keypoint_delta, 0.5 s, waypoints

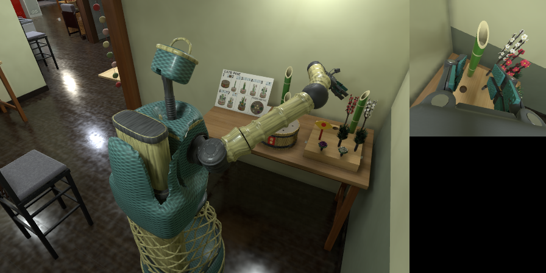R 816 752 1427, 76 58 -29, -35 0 -94, 56. Base. Camera 1020, -2 59 80, 100 3 0

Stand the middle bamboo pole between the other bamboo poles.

R563526509499497468479498477 B500500500
